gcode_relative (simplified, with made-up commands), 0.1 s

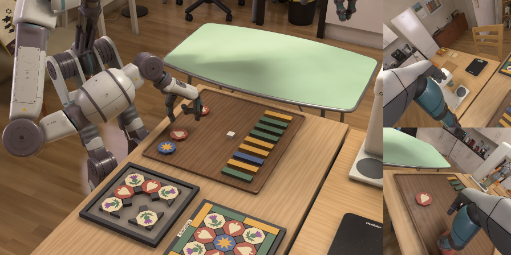R 413 69 60, 0 0 -100, 59 81 0, 42, tips 22 15 153, 21 101 154, 9 54 93. L 740 325 499, 0 0 -100, -100 0 0, 119, tips 22 14 152, 30 -130 154, 6 -130 154. Camera 1594 -889 1135, -62 52 -59, 65 76 -1

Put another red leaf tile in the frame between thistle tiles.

T1 G91 G1 X-8.3 Y21.1 Z-0.3 A-0.2 B0.0 C2.2 S41.9
T1 M100 (thumb) -1.0 -0.1 0.0
